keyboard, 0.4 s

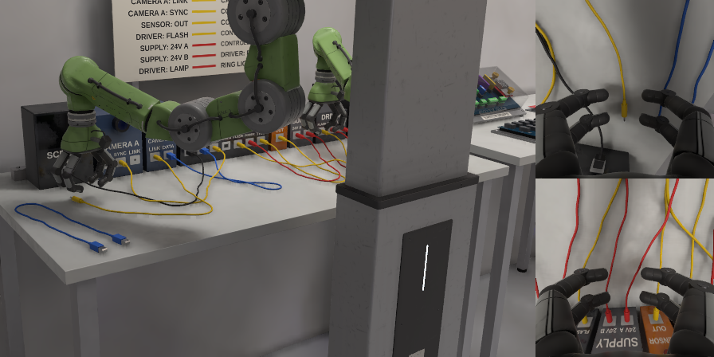R 170 477 1947, 0 100 0, -84 0 -55, 40, tips 19 -28 130, 18 28 131, -18 28 130, -18 -28 131. L -399 508 1493, 0 100 0, -65 0 -76, 40, tips 19 28 131, 18 -28 131, -18 -28 131, -18 28 130. Base. Camera 551, 1 30 95, 100 -2 0

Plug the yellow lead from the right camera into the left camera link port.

R> x1 L> d1 f2 x7 thumb 0 -5 -1 index 0 6 0 middle 0 5 -1 ring 0 -5 0
